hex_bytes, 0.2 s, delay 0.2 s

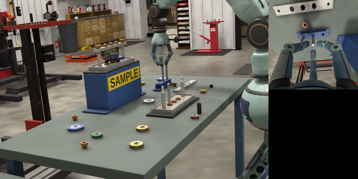R 112 314 1826, 0 100 0, -92 0 -38, 25, tips 0 -20 146, 17 10 146, -18 10 146. Base. Camera 438, -2 23 97, 100 8 0

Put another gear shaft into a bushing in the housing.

808807840800800800E9280081A8007E77F28008157F4800800800800
